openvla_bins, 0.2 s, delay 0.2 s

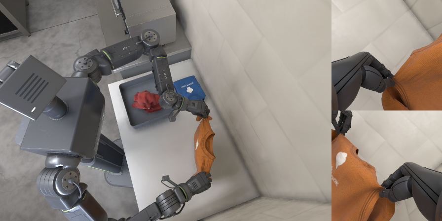R 159 267 759, 50 9 86, 71 -61 -35, 0, tips 13 31 105, 18 44 106, 3 44 107, -11 40 103, -23 40 92. L 183 25 865, 55 41 73, -82 10 56, 0, tips 14 -31 105, 19 -43 106, 3 -42 106, -11 -38 103, -23 -40 92. Base. Camera 1208, -5 -40 -92

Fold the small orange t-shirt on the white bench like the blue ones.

113 136 120 132 136 132 0 128 128 128 128 128 128 128 128 128 128 128 128 128 128 128 140 144 115 127 140 138 0 128 128 128 128 128 128 128 128 128 128 128 128 128 128 128 128 128 128
